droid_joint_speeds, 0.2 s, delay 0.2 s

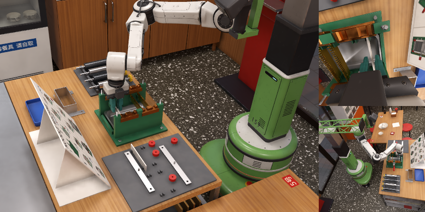R joints 54 81 -105 114 76 -80 -28, 815 -34 918, 0 0 -100, 100 1 0, 20. Torso joints 470. Base. Camera 1322 1177 1953, -40 -68 -61, -88 46 6

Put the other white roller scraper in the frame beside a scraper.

[-0.03, 0.27, 0.24, 0.14, 0.33, -0.12, 0.09, 0.79, 0.006, 0.000, 0.000, 0.00]
